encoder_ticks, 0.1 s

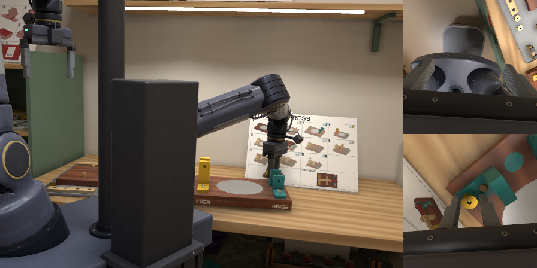R joints -43 -54 -101 70 -59 74 109, -23 -728 67, 1 0 -100, -4 100 0, 31. L joints -60 23 -6 75 -9 98 55, 303 -53 404, 0 0 -100, 0 -100 0, 110. Torso joints 580. Base. Camera -648 466 436, 62 -76 -17, -77 -64 4
1554,1437,898,2846,1376,2889,3293,31,1363,2309,1985,2906,1942,3166,2671,110,580,0,0,2048

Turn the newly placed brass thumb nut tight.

1555,1418,929,2845,1341,2910,3004,31,1363,2309,1985,2906,1942,3166,2671,110,580,0,0,2048
